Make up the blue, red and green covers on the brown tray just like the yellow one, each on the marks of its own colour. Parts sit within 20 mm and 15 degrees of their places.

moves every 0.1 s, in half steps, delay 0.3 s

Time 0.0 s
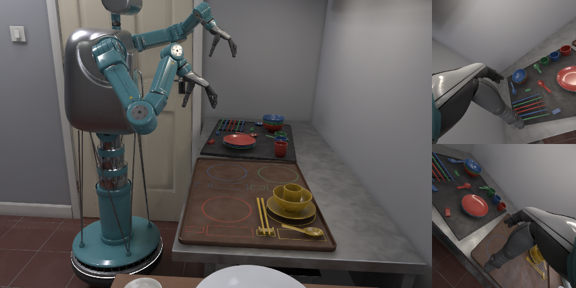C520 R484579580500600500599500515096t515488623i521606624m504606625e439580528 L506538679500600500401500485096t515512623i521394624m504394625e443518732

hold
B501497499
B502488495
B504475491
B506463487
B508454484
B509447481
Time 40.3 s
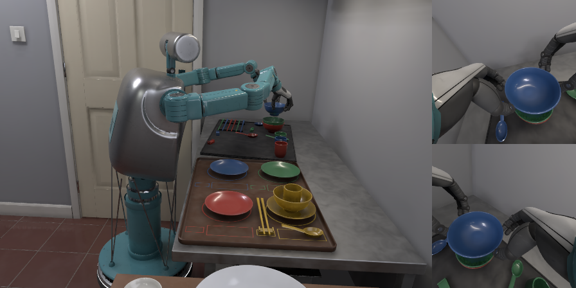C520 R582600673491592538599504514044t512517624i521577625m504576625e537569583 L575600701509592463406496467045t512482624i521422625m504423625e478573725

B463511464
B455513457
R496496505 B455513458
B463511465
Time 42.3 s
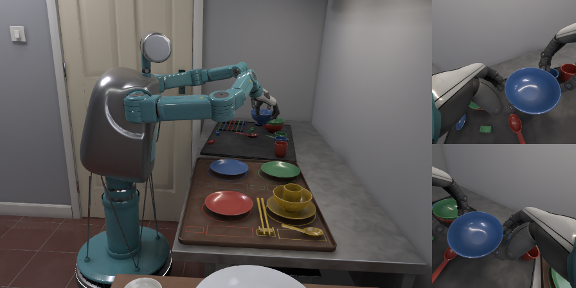C520 R557600627497592539600504497044t512517624i521577625m504576625e507571542 L555600655503592461402496483045t512482624i521422625m504423625e472572713

R459498416 L458498405497500501500
R459498416 L458498405
R459498416 L458498405
R459498416 L458498405500500500500
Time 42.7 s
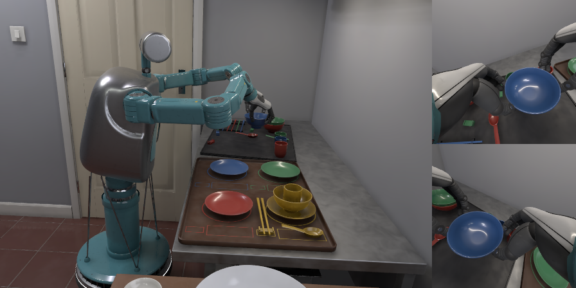C520 R549600608497592539600504498044t512517624i521577625m504576625e502572522 L547600637503592462402496482045t512482624i521422625m504423625e476570708

R457500415 L458498405e525484439
R459498416500498500500e436500423 L456498407e522480436
R459500416e430500428 L456500407
R459500416e425502432 L458500407498500499500
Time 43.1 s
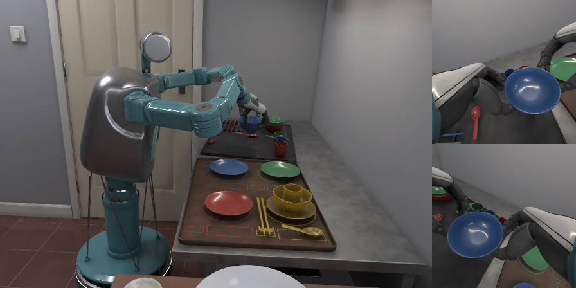C520 R541600590497592539600504499044t512517624i520577625m504576625e493574504 L538600618503592461402496482045t512482624i521422625m504423625e481569698

R459504416501496503500e417504436 L458504407
R459508416 L458508407
R459514418 L458512407500500500500
R460522420 L459522410e503482417
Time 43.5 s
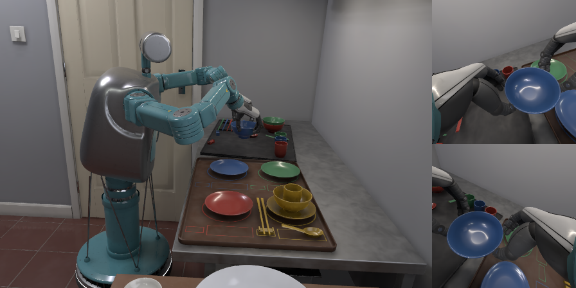C520 R533600571497592539600504499044t512517624i520577625m504576625e479574489 L530600600503592462402496481045t512482624i521422625m504423625e485566684

R461530423500498500500 L460530412e498482420
R465544430 L464544422497498501500e498504426
R470558442 L469556432e499534435
R480566464 L481566454e501546456
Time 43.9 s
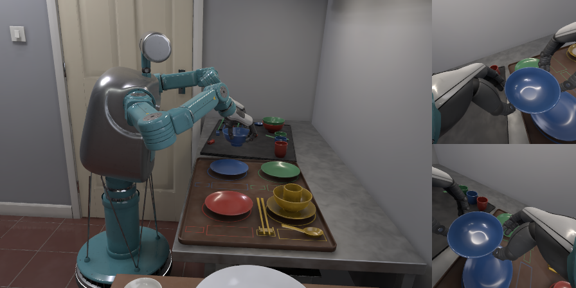C520 R525603553495592539600505501044t512517624i520577625m504576625e459575477 L521603582503592462402496480045t512482624i520422625m504423625e487564668

R490564484 L489564474
R495554496500498500500 L495552488
R497540501 L496538492e502532494
R499522504 L497522495e501524496
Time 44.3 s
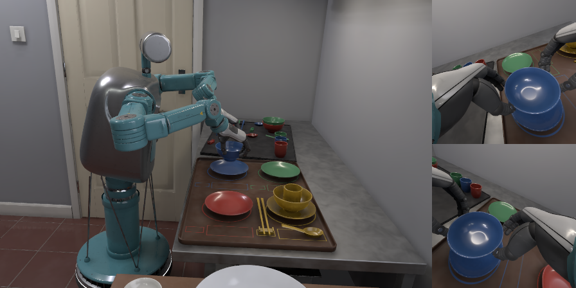C520 R519615540495592539600505501044t512517624i520577625m504576625e442575473 L516615569503592462402495479045t512482624i520422625m504423625e487568656

Le500512500
R498500506
hold
hold
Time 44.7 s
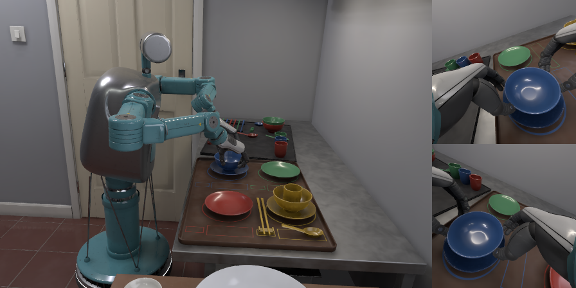C520 R518623539495592539600505502044t512517624i520577625m504576625e441575473 L515623568503592461402495479045t512482624i521422625m504423625e487575654

R498500499 L497500501
R500500494t503500500i501500500m500501500 L498500508t503500500i501501500m500499500
R502500488t503498500i501501500m500502500 L498500512t503502500
R502494488 L498494512i500499500m500498500
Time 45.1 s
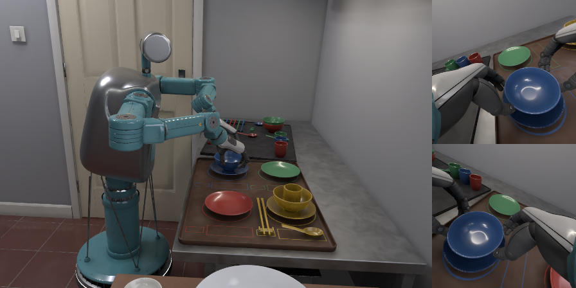C520 R518623539495592539600505502044t512517624i520577625m504576625e441575473 L515623568503592461402495479045t512482624i521422625m504423625e487575655

R501470496i500501500 L500470513t500502500i500499500m500499500
R505446512t500501500i500499500m500499500 L504446520t500499500i499500500
R510444549t501505500i500497500m500498500 L510442549t500495500i500503500m500502500
R516454583t500502500i500499500 L518454583t500499500i500502500e500470580
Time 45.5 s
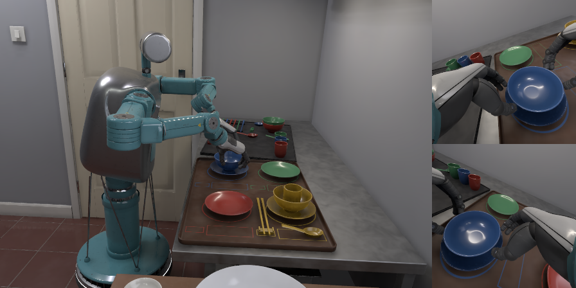C520 R519622538495592539600505502047t515516624i521578625m504578625e439575472 L515622570503592461402495480047t515484624i521422625m504422625e488575657

R520468603t500504500i500497500m500498500 L523470601500502500500t500496500i500503500
R521480607500502500500t500499500i500501500m500499500 L523480608t500502500i500501500
R521490607m500501500e613504548 L523490608
R523494608i500501500m500501500e609496559 L525496608t500502500i500499500
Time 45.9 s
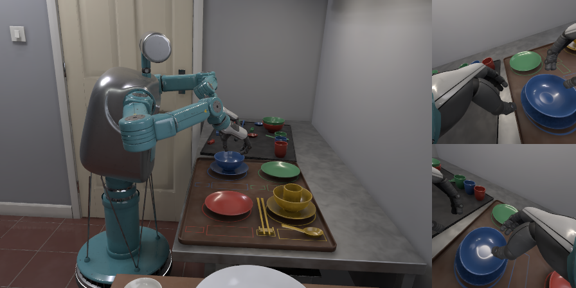C520 R521611550495592539600505502043t515518624i521576625m504576625e449576474 L517611583504592461402495480043t515481624i521424625m504423625e488569667

R522496610e608500571 L523498608
R520500609e600504582 L522498610501502498500
R520500609e590502587 L522500610
R520498609501502498500e580498592 L523498608
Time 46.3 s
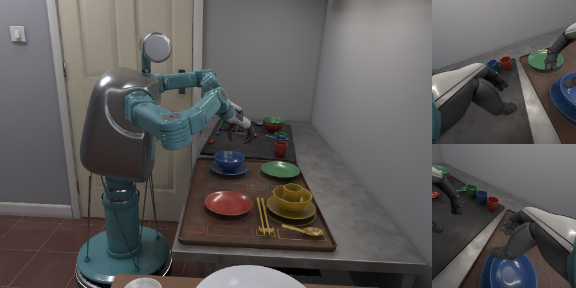C520 R526609572495592539600505501044t515518624i521576625m504577625e473577484 L522609606503592461402495481044t515483624i521424625m504424625e484569690

R521500607 L523500608
R523502608 L523500608
R520500609 L523500608500502500500e442504564
R520500609 L523500608e443504555
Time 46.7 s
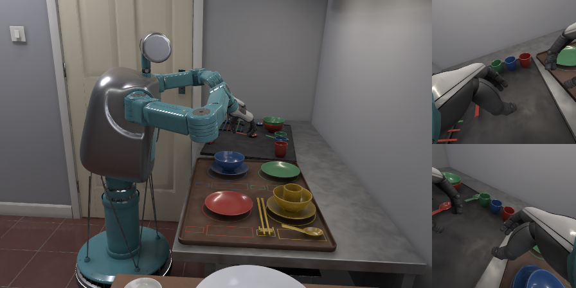C520 R530609596496592539600504500044t515518624i521576625m504577625e492577503 L527609629504592461402496482044t515483624i521424625m504424625e475571709

R520500609 L525500608e445504548
R521500607501502498500 L523500608
R521500607e515492607 L522500610
R523500608e506490607 L522500610
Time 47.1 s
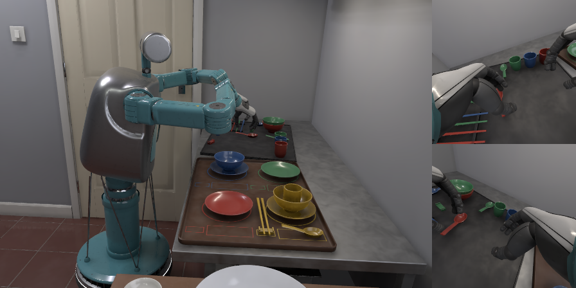C520 R535609619496592539600505500044t515518624i521576625m504577625e504577525 L532609652503592461402496483044t515483624i521424625m504424625e462573723

R523500608e497492608 L523502608500502500500
R523502608502502501500e489496610 L523504606
R521504605e480494611 L523504606
R519506600e473482607 L521506601
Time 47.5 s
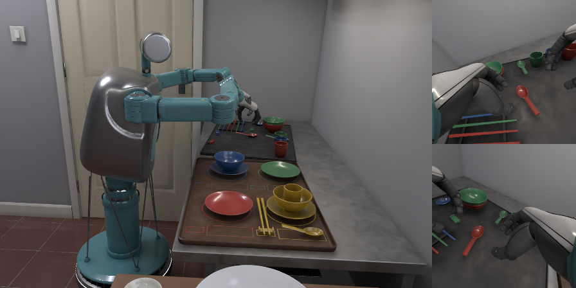C520 R539609642496592539600504499044t515518624i521576625m504577625e507575548 L537609675503592460402496483044t515483624i521424625m504424625e452574731

R517508585e469484593 L517510585
R516510564 L515512566503502499500
R510506535 L509506537
hold
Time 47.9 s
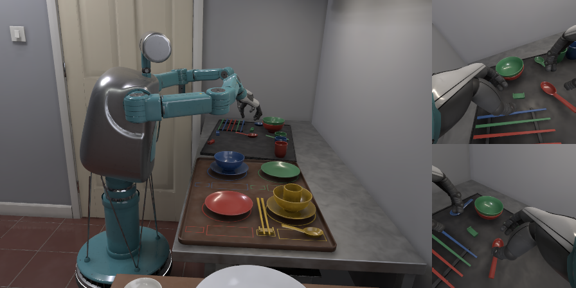C520 R543610664496592539600505498044t515518624i521576625m504577625e503573572 L541610697503592460401496483044t515483624i521424625m504424625e447575734

R503500499501502498500
hold
hold
R500500500 B504499500
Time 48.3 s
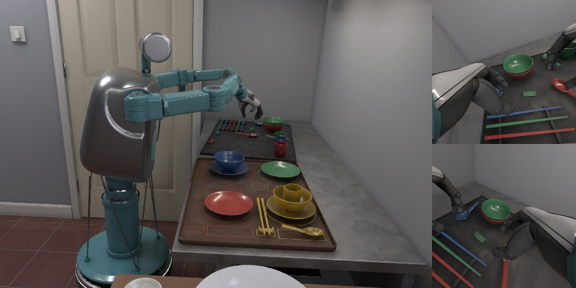C520 R545612670496592539600505498044t515518624i521576625m504577625e499573582 L543612704503592461401496484044t515483624i521424625m504424625e447576734

B516497500
B531495500
B543493500
B550492500
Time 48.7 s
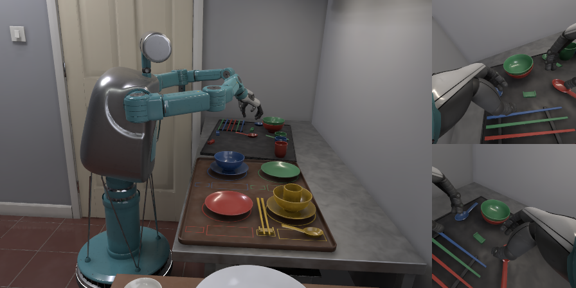C520 R546611670497592539600504498044t515518624i521576625m504577625e500573582 L544611704503592461401497484044t515483624i521424625m504424625e447576734

B551492500
L500500500 B546493500
B535494499
B521496499
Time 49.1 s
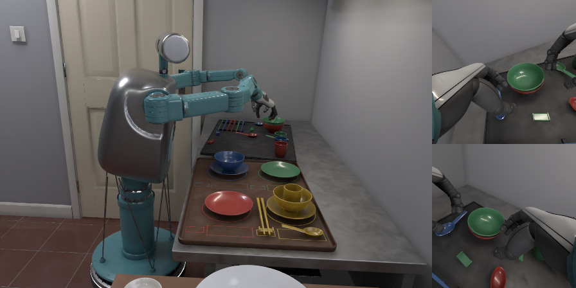C520 R566612670497592539600504498044t515518624i521576625m504577625e517573582 L564612704503592461401497484044t515483624i521424625m504424625e465577734

hold
hold
hold
hold
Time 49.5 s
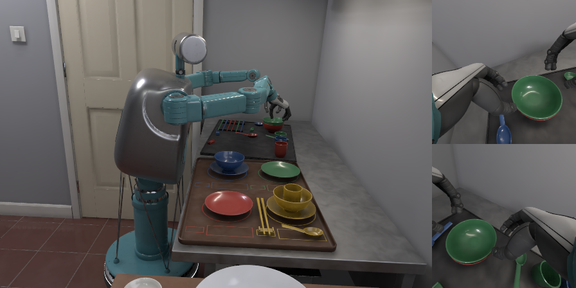C520 R581612670497592539600505497044t515518624i521576625m504577625e534573582 L579612703503592461401496484044t515483624i521424625m504424625e482577734

hold
hold
hold
R499520497 L499520502
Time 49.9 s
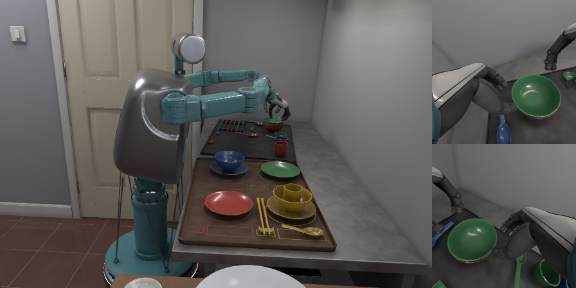C520 R580612670497592539600504497044t515518624i521576625m504577625e533573582 L577612703503592461401496484044t515483624i521424625m504424625e481576734

R497540497 L499540504
R499546497 L499546504
R500536500 L500536500
R499520504 L500520494
R499506510 L499508489
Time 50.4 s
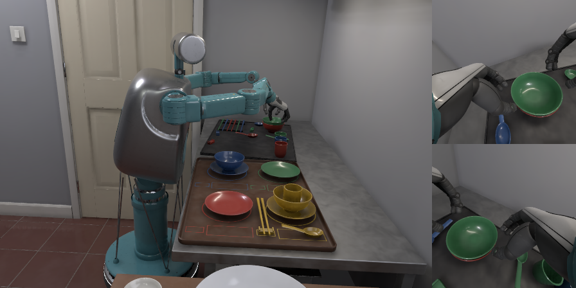C520 R579616669497592539600504497044t515518624i521576625m504577625e534575581 L577616704503592461401496484044t515483624i521424625m504424625e481578734

R498500512 L500500487
R498500512 L502500488
R499500510 L501500490
R499500510 L501500490
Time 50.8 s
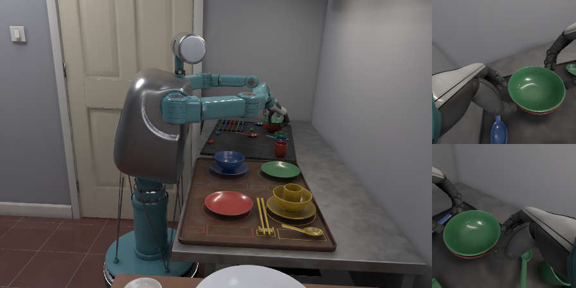C520 R579621670497592539600504497044t515518624i521576625m504577625e533578582 L577621703503592461401496484044t515483624i521424625m504424625e481580734

R497500510500500500500t501500501
R498498508 L502498494
R498496506t503500501 L502494494t503499500
R496492505t503501500 L502490494t504499500i501501500
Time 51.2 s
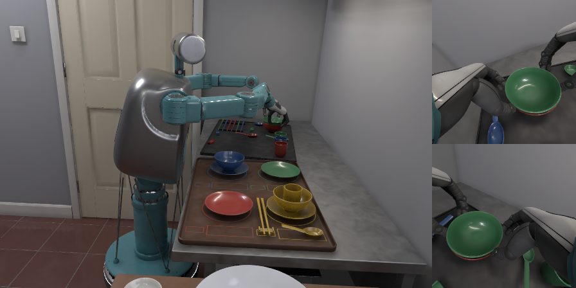C520 R579621672497592539600504497044t514517624i521577625m504577625e532578584 L577621701503592461401496484045t513483624i521423625m504424625e481580734

R496486505t504501500i500498500 L500488494
R496480505 L500482494t505499500
R496466505t504501500 L500466494
R497450503t505501500i501498500 L500450494
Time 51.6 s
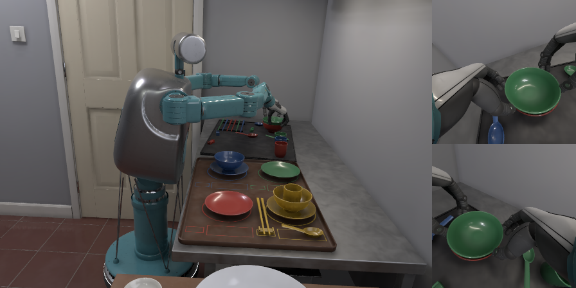C520 R579620672497592539600504497045t513517625i521577625m504577625e532578585 L577620701503592461401496484045t513483624i521423625m504424625e481580734

R497442503i501497500 L500440494t505498500
R496444505t505501500e494464506 L500444494t506498500i501502500
R496464505t505502500i501497500 L502464494
R496484505 L500486494
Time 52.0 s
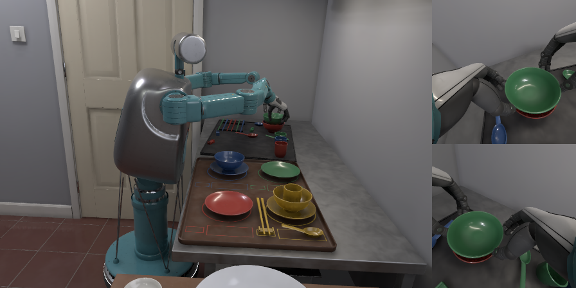C520 R579614672497592539600504497045t513517624i520577625m504577625e532574585 L577614701503592461401497484045t513483624i521423625m504424625e482578734

Rt506502500 Lt506498500
Li500502500
Lt507498500
R497492495 L500492481
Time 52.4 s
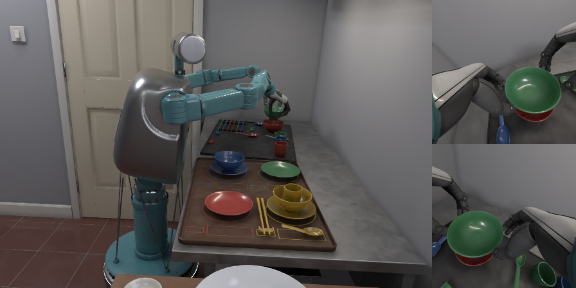C520 R579606672497592539600504497045t514517624i521577626m504577625e531570585 L577606701503592461401496484045t514483624i521423625m504424625e482575733

R495480475t506502500i501496499 L499480462i500503500e510484495
R493472450e526472437 L497474436e513480492
R489478427e531472413 L493478414
R487486414e532488405 L491484401
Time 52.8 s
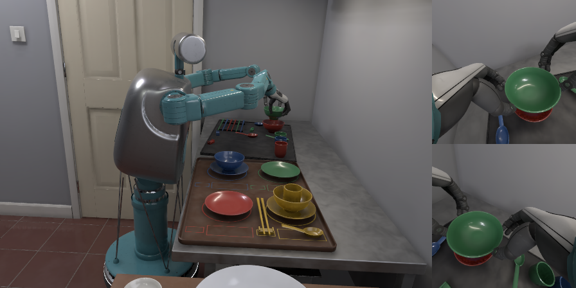C520 R579605671497592538600504497045t514517624i521577626m504577625e532569584 L577605700503592461401496484045t514483624i521423626m504424625e482575733

R489492408t506503500 L492490397
R489492408 L493494395t508498500
R489494408t506503500 L491494395
R489496408 L490494396
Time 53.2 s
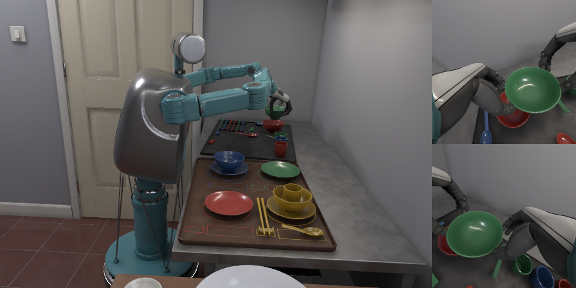C520 R578601654498592539600504497045t515517624i521577625m504577625e538565567 L576601683503592462401497484045t514483624i521423626m504424625e486572731

R489498408i501496500e498498407 L490496396i501503499e542484465
R488498410 L491498395
R488498410 L491498395
R488500410t507503500i500495500 L491498395t508497501
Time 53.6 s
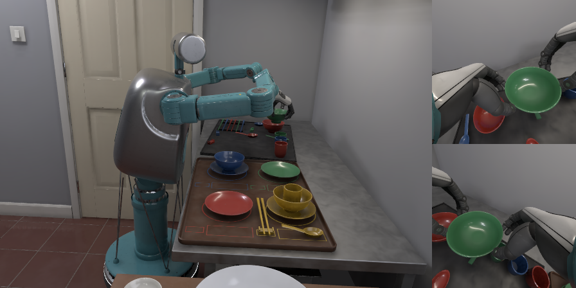C520 R576601634498592539600504497045t515517624i521577625m504577625e541567546 L574601663503592462401497484045t515483624i521424626m504424625e493571726

R488500410 L491498395
R487498408e469502413 L491498395e546484439
R489498408t507504500e462500415 L491498395t508496500e546482435
R488498410 L490498396i500502500e543486430
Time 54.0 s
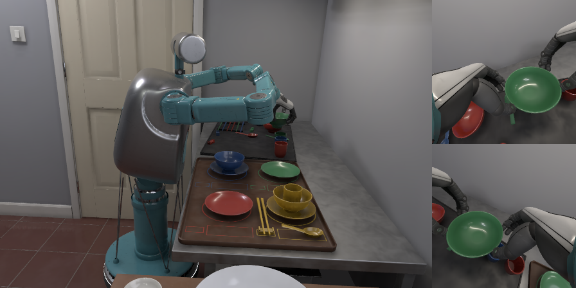C520 R575601614498592539600504497045t515517624i522577626m504577625e538568527 L573601643503592462401496484045t515484625i521424625m504424625e502568717

R488500410 L490498396e540488426
R488498410i500495499 L490498396
R488500410 L490500396t508496499i500503500
R488502410 L490500396
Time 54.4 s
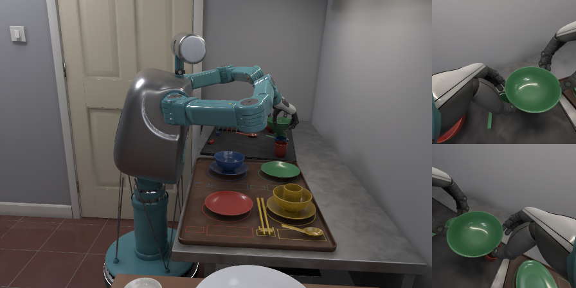C520 R573600593498592539600504497044t515517624i521577626m504577625e530569508 L571601623502592462401496484045t515483625i521423625m504424625e511565705

R489504408i500494499 L491500395
R489506408t507503499 L490504396e520492410
R488510410 L490510396e514494408
R488516412 L490516398i501504500e510504409
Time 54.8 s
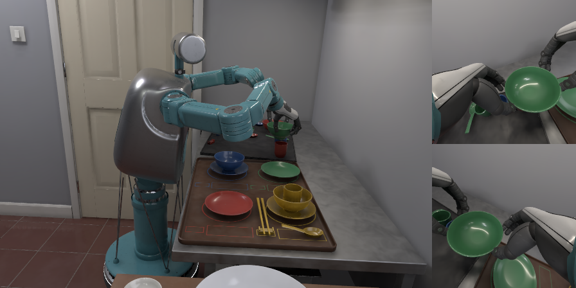C520 R571601573498592539600504497044t515517624i521577625m504577625e517571492 L569601603503592462401496485044t515483624i521423625m504424625e518564689

R489522415 L489522400e505512409
R490536419500500500500 L491536407e501514410
R491550428t506504500 L493550416t508497500
R493562450 L493560435i500504500
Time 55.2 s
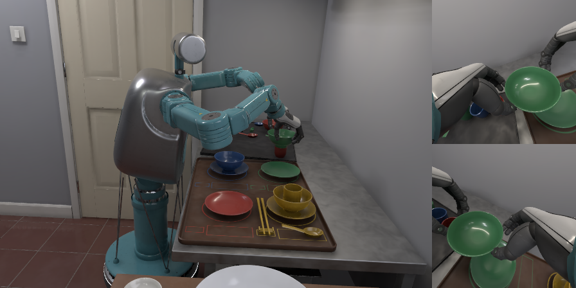C520 R569604553497592539600504497045t515517624i521576625m504577625e502574481 L567604582502592462401496485044t515483624i521424625m504424625e522563670

R494566473 L494564458
R496560492i501495500 L498558479
R497548503 L497546489e500542492
R498532506t506505501 L499530491e500538494
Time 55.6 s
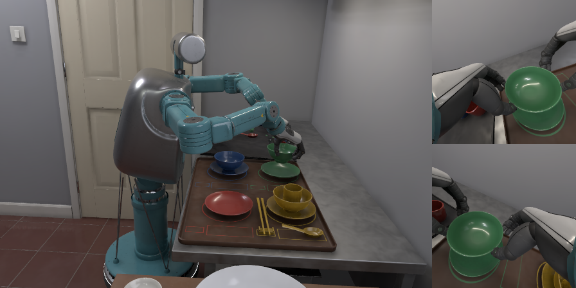C520 R568614539498592539600504497045t515517624i521576625m504577625e489576475 L566615568503592462401496484044t515483624i522424626m504424625e522568655

R498514508i501494500 L498514493i500503499
hold
hold
hold
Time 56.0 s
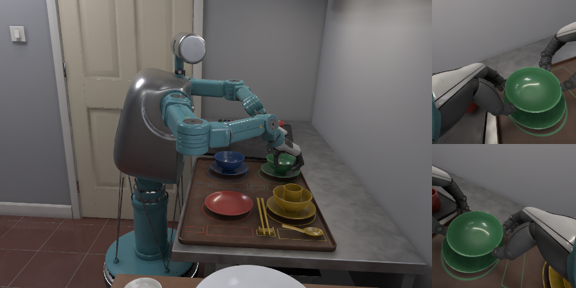C520 R568623538498592538600504496045t515517625i521577626m504577625e487577475 L566623567503592462401496484044t515483624i521424626m504424625e522576653

R499500502t506502499i501495499m500502500 L498498499t508499500i500501500m500498500
R499500497i501496499 L498498506i500501500
R499500491t506501499 L499500510i500499500
R499494491t504501500i500497499 L500496513t505500500
R501470498t501500500i499499500 L500470513t502500500i500498500
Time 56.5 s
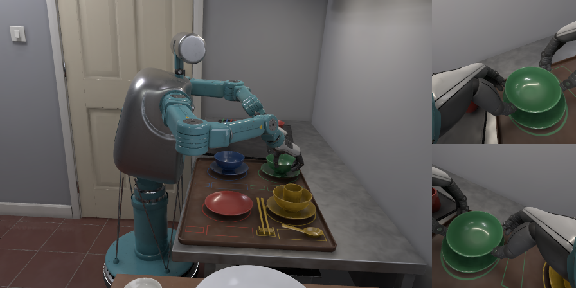C520 R568623538498592538600504497044t516517625i522577626m504577625e487577475 L566623567503592461401497485044t516483624i521424625m504423625e522577653

R502446513t498501500i499499500m500498500 L500446519t497499500i500501500m500502500
R503448549t495500500i499501500 L505446550t495499500i500501500
R507462584i500502500 L507462584t494500500e504478583
R509480605t497499500 L511480606499500502500e499486602
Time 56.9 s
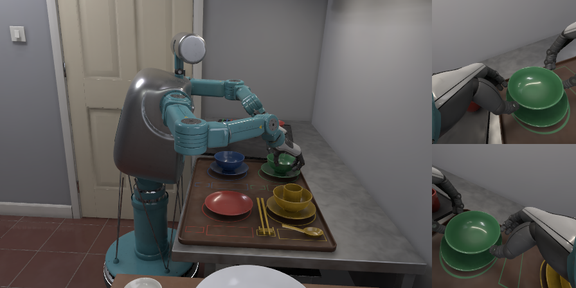C520 R568621536498592539600504497043t521518624i522573625m504579625e486577474 L566621570503592461401497485045t522483624i521423625m504422625e522576656

R510490610e586494541 L510492610e493496605
R510498610i500501500e588492548 L508498607e485502602
R510498610e587494558 L508500607e478504598
R508502609500498500500e584498566 L510500610e470504595
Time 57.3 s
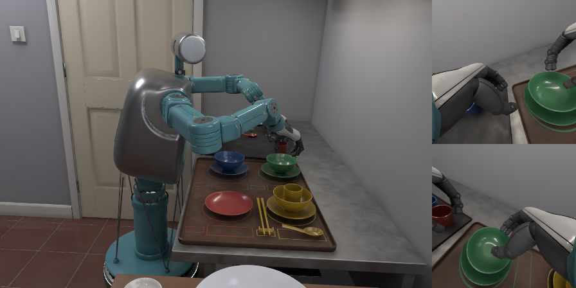C520 R569612552497592539600504497043t516518624i521575625m504577625e497577479 L567612585503592461401496484043t516482624i521424625m504424625e523571671

R508500609e580498573 L510500610e465504592
R508502609e576498580 L508500607e460506588
R510500610e569498587 L508500607e455506582
R510500610e564496591 L510500608e451506577
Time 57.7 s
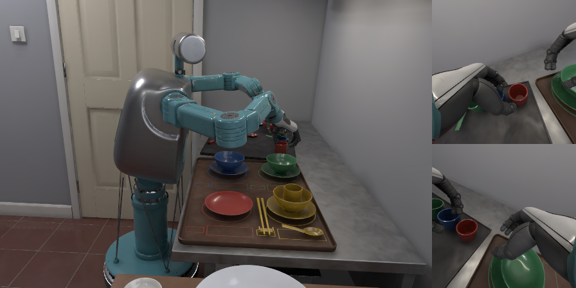C520 R571612575497592539600504497044t516518624i521576625m504577625e516575491 L569612608503592461401496484044t515483624i521424625m504424625e518572693

R508500609e554496594 L510500610e448506572
R510500610503500499500e547498598 L510500610e446506567
R510500610e537498602 L508500607e446504559
R510500610e530498604 L508500607e446504552
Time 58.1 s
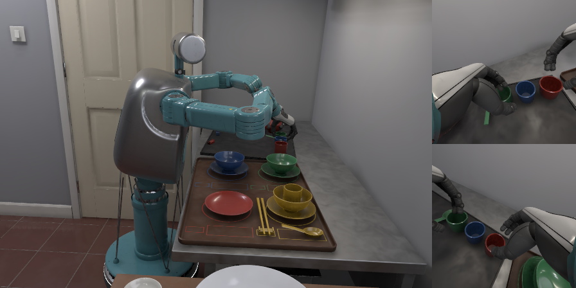C520 R573612598497592538600504498044t516517624i521576625m504577625e531575509 L571612631503592461401496484044t515483624i521424625m504424625e509573710

R508500609e522496605 L510498608e446504546
R508500609e513498607 L510500610e450506541
R510500610e506498609 L510502610500498500500e451506535
R510504608e498500608 L510504610e458506529
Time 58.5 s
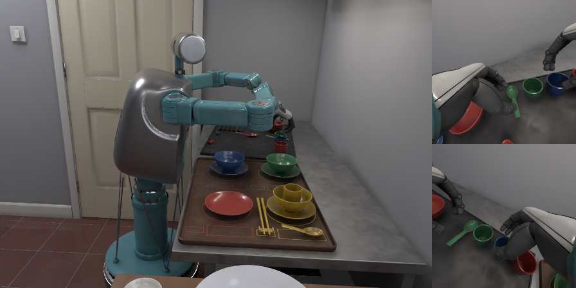C520 R575612622497592539600504498044t516517624i521576625m504577625e540574531 L573612654502592461401496485044t515483624i521424625m504424625e497575723

R510506608e489502610 L510506610e461506524
R509508605e479504609 L509508605500500500500e469506518
R507514599e472508604 L507514599
R506522581e471512587 L506520581
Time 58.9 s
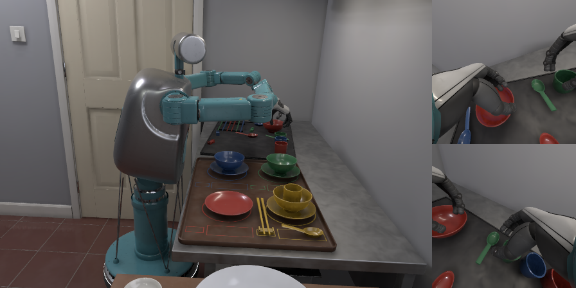C520 R577613645497592539600504498044t516517624i521576625m504577625e541573555 L575612678503592460401496484044t515483624i521424625m504424625e487576731

R507526559 L504526560
R505518531 L505518531
hold
hold
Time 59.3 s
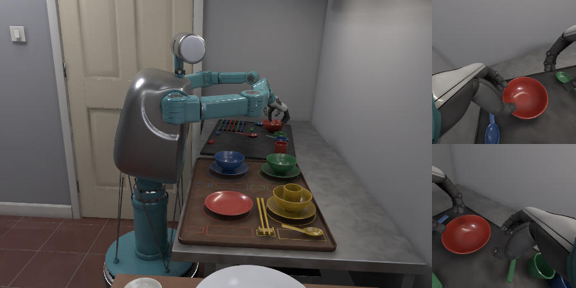C520 R578616666497592539600504498044t516517624i521576625m504577625e536575577 L576615699503592460401496484044t515483624i521424625m504424625e481578734

R501500498500498500500
L500500500
R500500500500500500500
R498504499500506500500 L504504501500504500500
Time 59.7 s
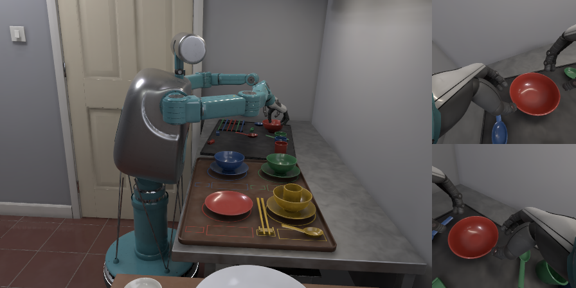C520 R579618670497592539600504498044t516517624i521576625m504577625e534576581 L577617703503592460401496484044t515483624i521424625m504424625e481579734

R494512498500514500500 L509512505500514500500
R494522498500516500500 L511524505500516500500
R495534496500510500500 L507534504
R498530499500504500500 L502532501502502501500
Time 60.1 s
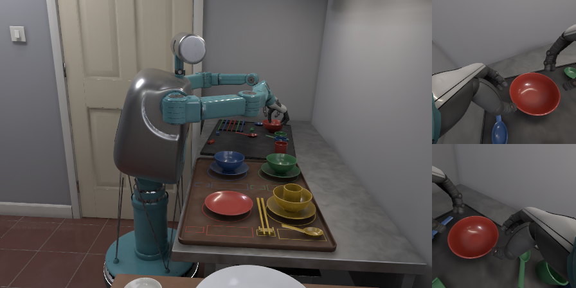C520 R579618670498592539600504497044t516517624i521576625m504577625e534576581 L577618703502592460401496485044t515483624i521424625m504424625e481579734

R500516506 L500518494
R500504513 L500504487
R500500513 L500500487
R501500511 L499500489
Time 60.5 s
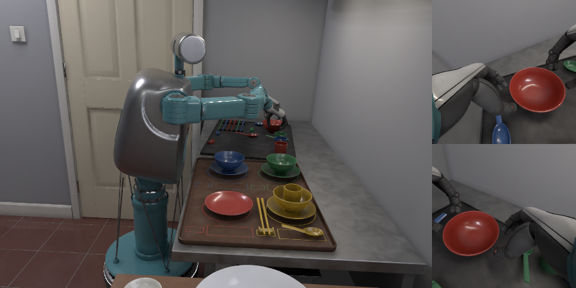C520 R578624669501592539599504489044t516517624i521576625m504577625e533579582 L578624704499592461400496492044t515483624i521424625m504424625e483581733

R499500510 L499500489
R499498510500500500500
hold
L500500494i501500500
